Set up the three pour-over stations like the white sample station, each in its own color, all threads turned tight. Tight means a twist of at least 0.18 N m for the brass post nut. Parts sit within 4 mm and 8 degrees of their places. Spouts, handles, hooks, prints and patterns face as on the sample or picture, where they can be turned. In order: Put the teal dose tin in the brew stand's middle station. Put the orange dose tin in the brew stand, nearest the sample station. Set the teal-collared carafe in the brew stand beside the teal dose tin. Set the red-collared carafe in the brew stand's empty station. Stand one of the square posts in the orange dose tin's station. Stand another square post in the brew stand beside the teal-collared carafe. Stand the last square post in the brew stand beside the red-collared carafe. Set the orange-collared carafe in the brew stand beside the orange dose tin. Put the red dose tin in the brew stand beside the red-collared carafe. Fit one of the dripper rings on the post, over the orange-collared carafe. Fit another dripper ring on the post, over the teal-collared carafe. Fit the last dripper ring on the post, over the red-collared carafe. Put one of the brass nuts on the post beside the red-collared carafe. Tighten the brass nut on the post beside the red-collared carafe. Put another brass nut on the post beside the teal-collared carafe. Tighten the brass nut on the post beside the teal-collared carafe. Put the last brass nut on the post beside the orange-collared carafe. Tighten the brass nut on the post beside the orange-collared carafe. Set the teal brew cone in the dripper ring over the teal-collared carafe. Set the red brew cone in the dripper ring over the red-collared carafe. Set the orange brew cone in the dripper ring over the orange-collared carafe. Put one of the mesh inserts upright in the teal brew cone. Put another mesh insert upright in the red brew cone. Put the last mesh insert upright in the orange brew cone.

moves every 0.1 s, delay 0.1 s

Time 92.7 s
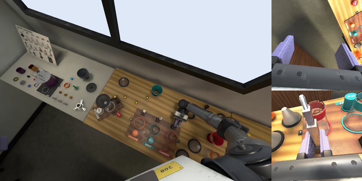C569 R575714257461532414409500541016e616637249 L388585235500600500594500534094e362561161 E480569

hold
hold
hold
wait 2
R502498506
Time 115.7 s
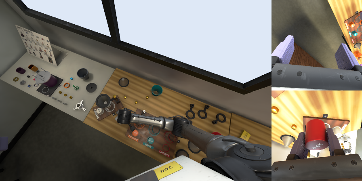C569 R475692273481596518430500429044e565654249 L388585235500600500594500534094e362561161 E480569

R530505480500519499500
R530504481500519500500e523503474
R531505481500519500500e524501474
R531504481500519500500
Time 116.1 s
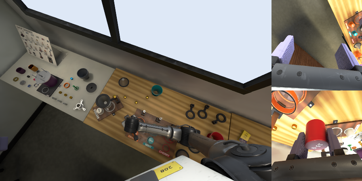C569 R488694265487597523412500452044e575656237 L388585235500600500594500534094e362561161 E480569

R530505480500519500500
R530504480500519500500
R531504480500519499500
R531504480500519499500
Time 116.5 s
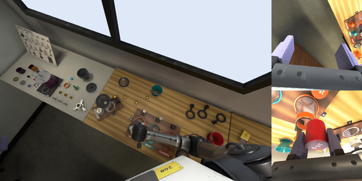C569 R500695257493597525403500475044e582655227 L388585235500600500594500534094e362561161 E480569

R530505480500519500500
R530504480500519500500e521491473
R531504480500518500500
R531504480500518500500
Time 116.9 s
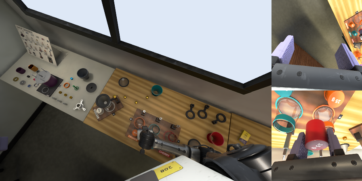C569 R513697248501597526400500504044e591652214 L388585235500600500594500534094e362561161 E480569

R531505480500519499500
R530504480501519499500
R530504480500519500500e518484475
R531504479500519500500e518483476
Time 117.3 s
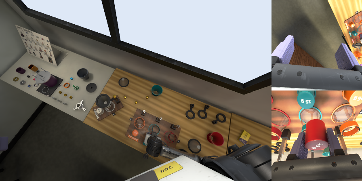C569 R526699240508597525405500532044e599646202 L388585235500600500594500534094e362561161 E480569

R531504480500519500500e517482476
R530504479500519500500e515481476
R530504479500519499500e514480476
R530504479500519499500e514480477
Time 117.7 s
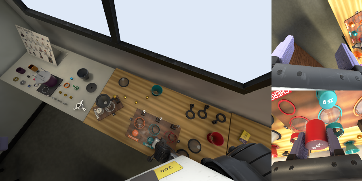C569 R541701230516597521420500560044e608636189 L388585235500600500594500534094e362561161 E480569

R530504479500519500500
R530506480500519500500
R526513483500518500500
R519522487500518500500
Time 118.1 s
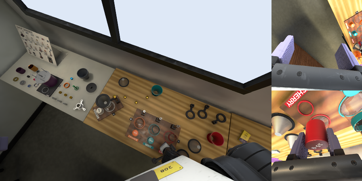C569 R554703221521597515441500580044e613628180 L388585235500600500594500534094e362561161 E480569

R510533492500518500500e487504493
R504540496500517500500e481512498
R501533499500512500500e483512500
R500521500500507500500e488508500
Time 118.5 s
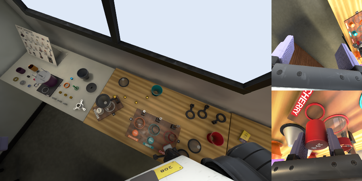C569 R559718218524596510463500593044e606631178 L388585236500600500594500534094e362561161 E480569

R500510499500503500500e494504500
R500503500500501500500e498501501
Re500500501
hold
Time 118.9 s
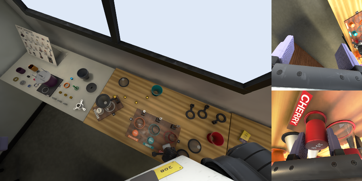C569 R559722218525596508467500594044e605632178 L388585235500600500594500534094e362561161 E480569

hold
R500501500
R500503500
R500505500
R500507500
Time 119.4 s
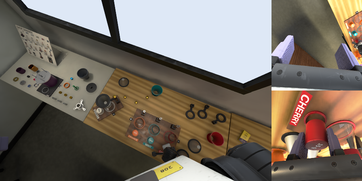C569 R559723218525596508467500594044e604632178 L388585235500600500594500534094e362561161 E480569

R500508500
R500508500
R500507500
R500505500
